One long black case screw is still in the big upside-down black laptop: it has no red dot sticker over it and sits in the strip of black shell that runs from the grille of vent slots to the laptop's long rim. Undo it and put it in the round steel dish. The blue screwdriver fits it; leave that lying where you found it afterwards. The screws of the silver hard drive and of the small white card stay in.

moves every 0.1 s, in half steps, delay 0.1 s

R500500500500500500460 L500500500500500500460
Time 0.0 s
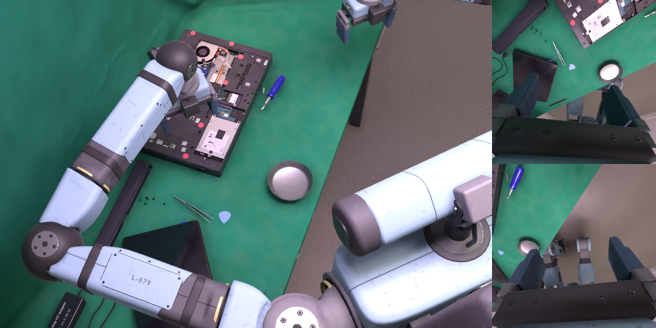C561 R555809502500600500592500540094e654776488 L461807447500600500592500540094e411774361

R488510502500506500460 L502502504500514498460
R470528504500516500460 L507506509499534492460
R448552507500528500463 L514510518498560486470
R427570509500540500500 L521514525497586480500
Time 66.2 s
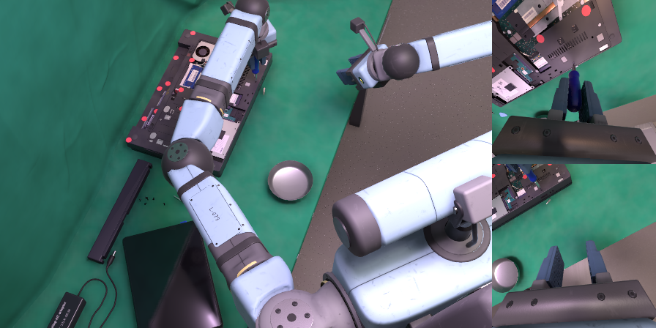C561 R548837495449574544566500575036e669784485 L495848512500600500580500560019e462805417

L500502500500446500500
L500500500500480500500
L500496500
L500492500
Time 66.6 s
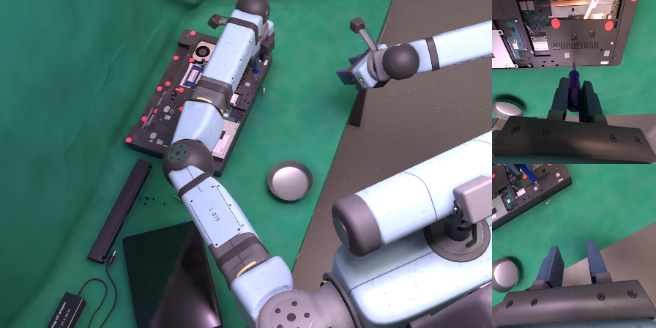C561 R548837495449574544566500575036e669784485 L495848512500600500555500583019e462805417

L498488500
L498488500
L500488500
L500488500
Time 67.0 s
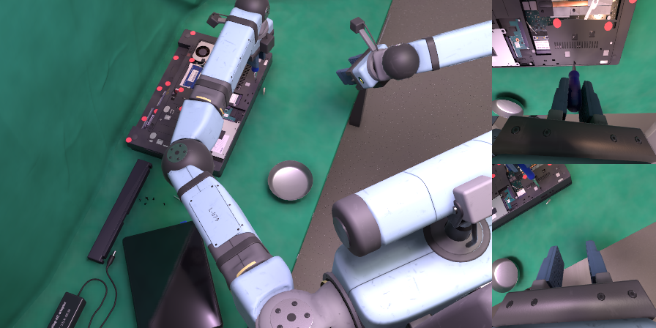C561 R548837495449574544566500575036e669784485 L495845512500600500555500583019e462804417

L500492500
hold
hold
hold
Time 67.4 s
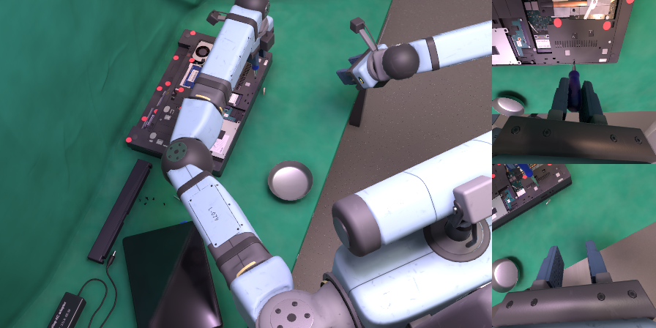C561 R548837495449574544566500575036e669784485 L495844512500600500555500583019e462804418

hold
L502496498500502500500
L503492492500506500500
L507490473500512500500
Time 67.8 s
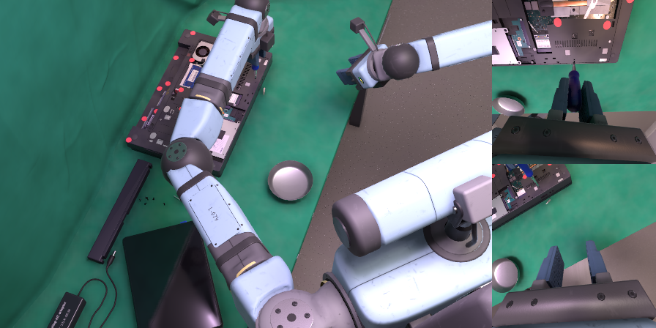C561 R548837495449574544566500575036e669784485 L495843512500600500556500583019e461804417

L512492454500520500500
L514496440498528500500e454508468
L519498429498532498500e451508466
L521500425498534498500e453510464
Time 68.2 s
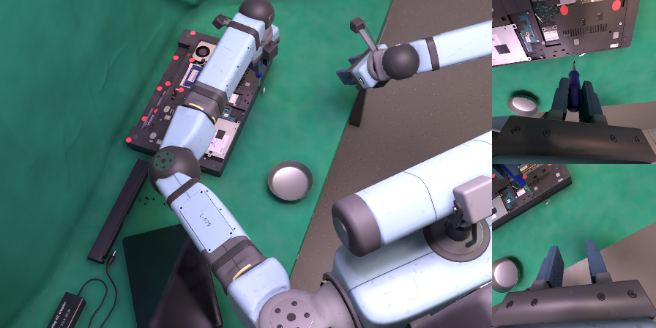C561 R548837495449574544566500575036e670784485 L498842501499600500570500572019e451806411

L520500423500536500500
L520500423500536500500
L520502423498536500500
L520502423498536498500
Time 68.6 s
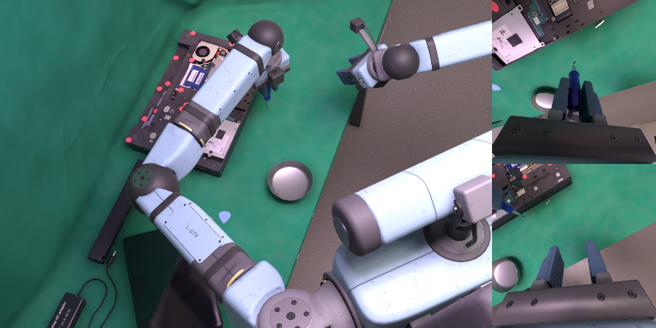C561 R548837495449574544566500575036e669784485 L502842484499600501586500550019e442808403

L520500423498536498500
L520500423498534500500e470500472
L520500423498534500500
L521500425498536500500
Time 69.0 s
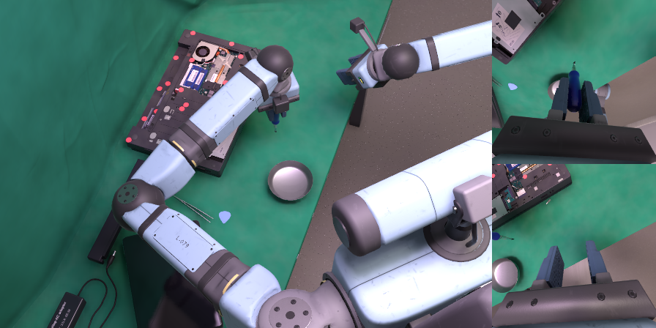C561 R548837495449574544566500575036e669784485 L507842467500600501597500526019e436809396

L521502425498534500500
L519506429500530500500
L516510437500522498500
L513516448498514498500
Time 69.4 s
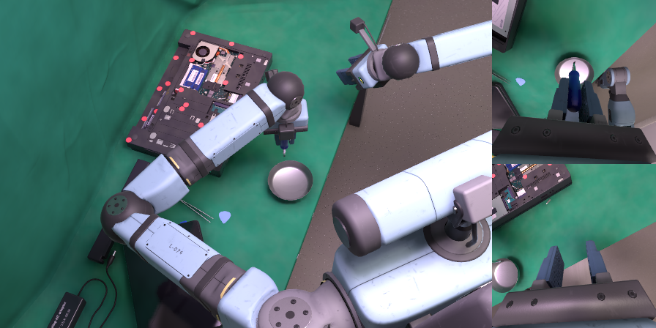C561 R548837495449574544566500575036e669784485 L512843451500600501600500502019e432811390

L511518458498506500500
L509514473
L504510483
hold
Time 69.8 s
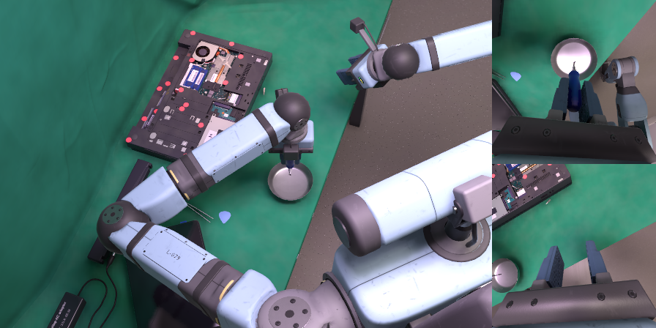C561 R548837495449574544566500575036e669784485 L514846443500600500600500497019e431814388

hold
hold
L502512500
L502522500
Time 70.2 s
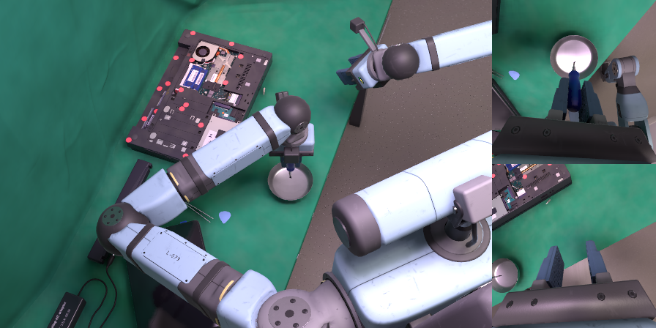C561 R548837495449574544566500575036e669784485 L514847442500600500600500498019e431814388

L500522500
L500516500e498500498
L500512500
L500508500
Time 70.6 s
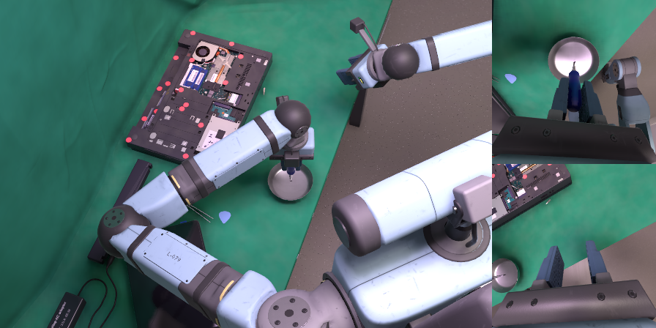C561 R548837495449574544566500575036e669784485 L514851442500600500600500497019e431815387

hold
hold
L500496500
L500490500
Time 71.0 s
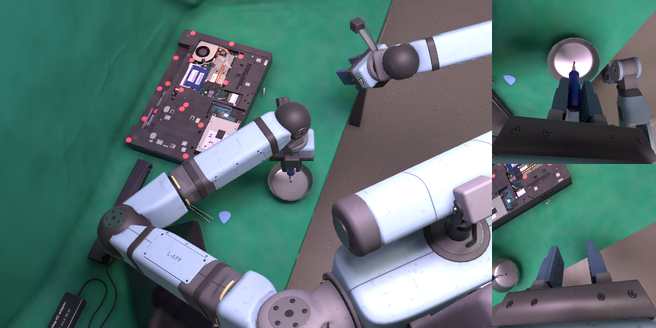C561 R548837495449574544566500575036e669784485 L514852442500600500600500498019e431815387

L500478500
L500470502500504500500
L502466512499520496500
L503468526499538490500
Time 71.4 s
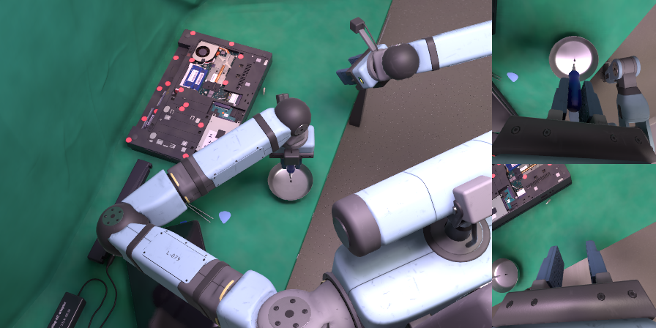C561 R548837495449574544566500575036e669784485 L514847443500600500600500494019e431812389

L507482541496562484500
L509494551497580478500
L507498556501586474500
L507500558505588473500
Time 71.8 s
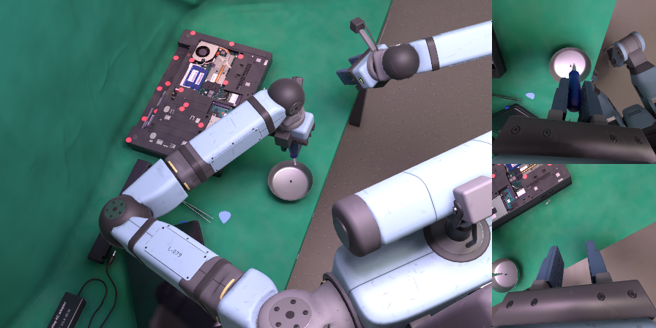C561 R548837495449574544566500575036e669784485 L515843452513599494583486446019e433812392

L509500557508588471500
L509500555512586468500
L507500556516586466500e527510523
L507498556518584465500e529508524
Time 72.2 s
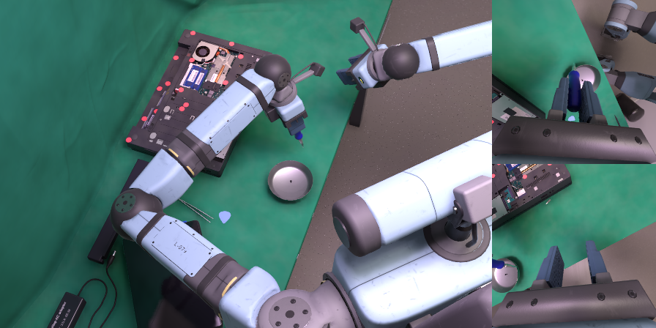C561 R548837495449574544566500575036e669784485 L517843465530594486527478406019e439814397

L509498555521582463500e534512526
L509498555525580460500e538516527
L507498558531578460500e542516529
R498500500 L507498558533576457500e546514530
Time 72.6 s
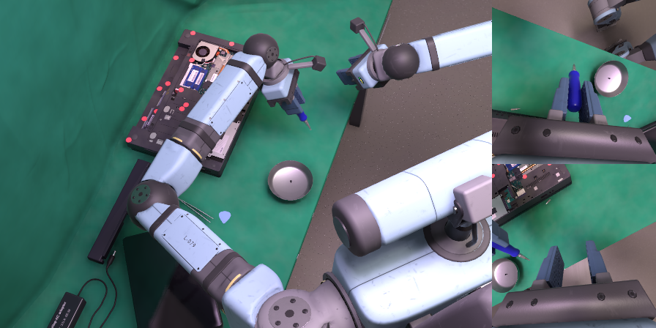C561 R548837495450574544566500575036e669784485 L519843478546586478462497408019e448817404

R488502500500496500500e488494504 L509498555537574457500e550512532
R472506502500488500500 L509500555539572455500e553504534
R444510501500478500500 L507498556543568454500e557502535
R424516502500470500500 L507498556545564456500e561498537
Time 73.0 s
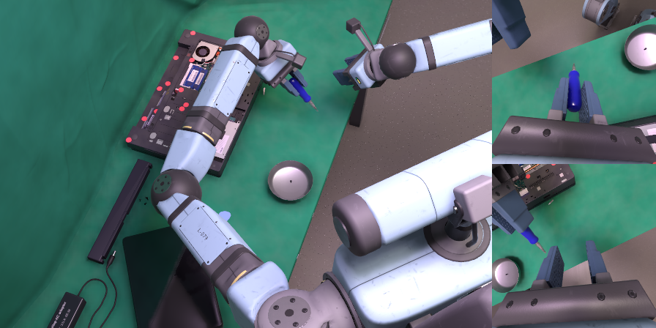C561 R545837495448574542563500578036e667784486 L520843489558577472427533440019e456818409

R430514501500472500500 L506500544538550463500e550492532
R450508500500478500500 L504498532527536474500e539490523
R474502499 L502498516514520486500
hold
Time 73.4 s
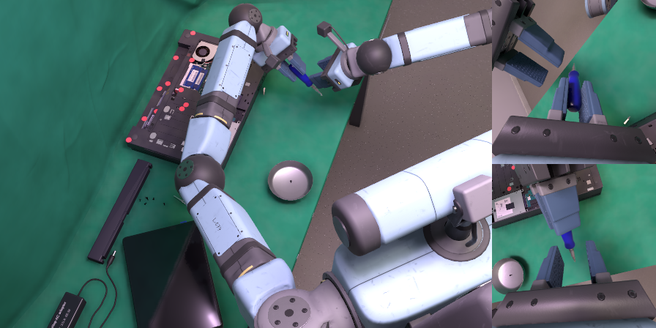C561 R530840495440574530545500589036e655783488 L521842499567567467426566486019e469817417

hold
R500500500
R498502502500498500500
R491514505
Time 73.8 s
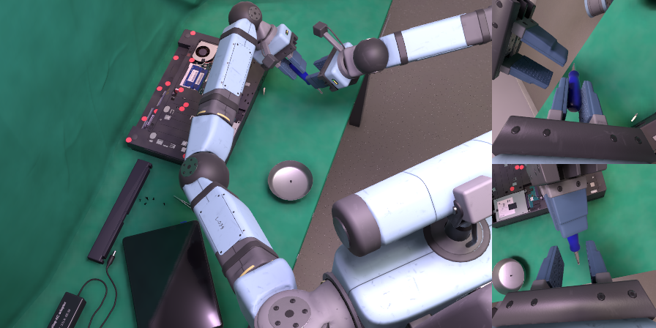C561 R529840495440574530544500590036e655783488 L521842499567567467427567487019e469817417

R481524508
R479526511
R481522510
R487516506
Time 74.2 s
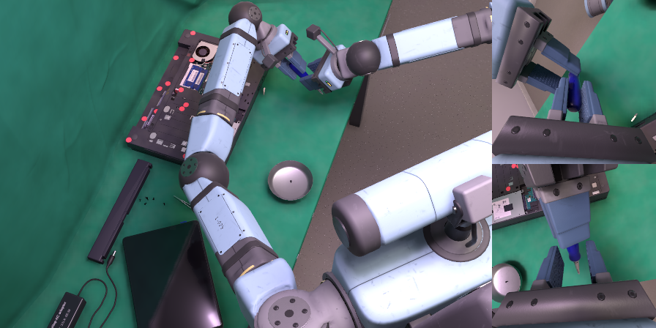C561 R525845497440574529544500590036e650787489 L521842499567567467427567487019e469817417

R494508503
R498502502
hold
R500500500
R500500500500500500464
hold
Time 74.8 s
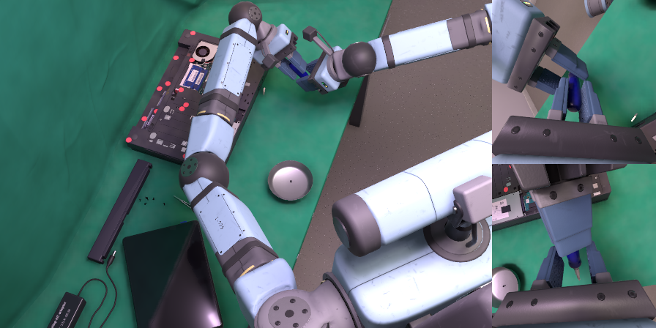C561 R524847498440574529544500590036e649787489 L521842499567567467427567487019e469817417

R500500500
hold
hold
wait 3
L500500500500500500517
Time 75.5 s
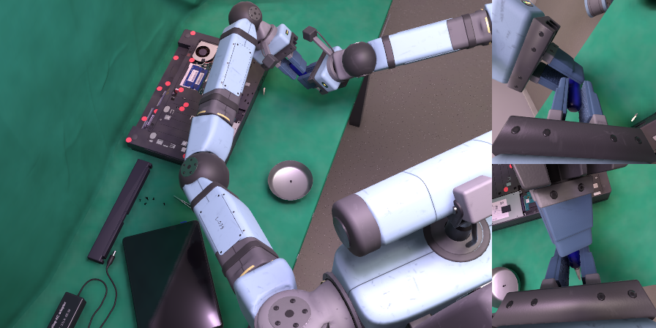C561 R524847498440574529544500590019e649787489 L521842499567567467427567487019e469817417

hold
hold
hold
L494492503
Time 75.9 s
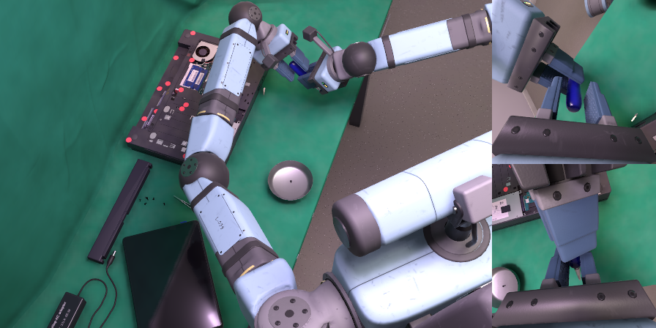C561 R524847498440574530544500590019e649787489 L521842499567567467427567487036e469817417

L483482508
R500500500500502500500 L465468511
L451454508
R496504502496508499500 L440448491
